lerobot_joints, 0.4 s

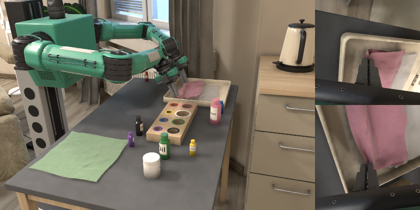R joints 86 6 -97 94 -120 83 1, 588 98 831, 42 0 -91, 91 1 42, 3. L joints 74 62 -83 117 59 -74 -32, 588 302 833, 42 0 -91, 91 0 42, 2. Torso joints 539. Base. Camera 917 -1161 1355, -29 87 -41, 95 30 -4
{"right_j1.pos": 86.1, "right_j2.pos": 5.8, "right_j3.pos": -97.0, "right_j4.pos": 94.1, "right_j5.pos": -119.9, "right_j6.pos": 82.8, "right_j7.pos": 1.4, "right_grip.pos": 3, "left_j1.pos": 74.2, "left_j2.pos": 61.7, "left_j3.pos": -82.7, "left_j4.pos": 117.1, "left_j5.pos": 59.3, "left_j6.pos": -73.6, "left_j7.pos": -31.5, "left_grip.pos": 2, "t1.pos": 538.8, "forward.pos": 0.0, "left.pos": 0.0, "turn_left.pos": 0.0}

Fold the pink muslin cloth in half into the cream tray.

{"right_j1.pos": 85.9, "right_j2.pos": 5.8, "right_j3.pos": -97.2, "right_j4.pos": 94.2, "right_j5.pos": -120.1, "right_j6.pos": 82.8, "right_j7.pos": 1.6, "right_grip.pos": 4, "left_j1.pos": 74.0, "left_j2.pos": 61.9, "left_j3.pos": -82.7, "left_j4.pos": 117.2, "left_j5.pos": 59.1, "left_j6.pos": -73.5, "left_j7.pos": -31.5, "left_grip.pos": 1, "t1.pos": 538.8, "forward.pos": 0.0, "left.pos": 0.0, "turn_left.pos": 0.0}
